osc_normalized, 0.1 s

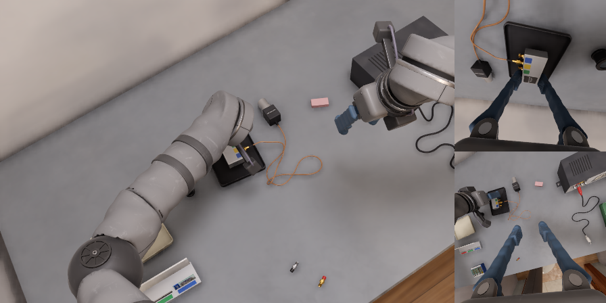R 512 -147 246, 41 8 -91, -3 -99 -10, 40. L 712 51 43, 44 -3 -90, 0 100 -3, 37. Camera 113 148 967, 52 -8 -85, -37 -92 -14

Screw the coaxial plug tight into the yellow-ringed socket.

[0.000, 0.000, 0.000, 0.000, 0.000, 0.000, 0.36, 0.001, 0.000, -0.018, 0.000, 0.000, 0.000, 0.67]
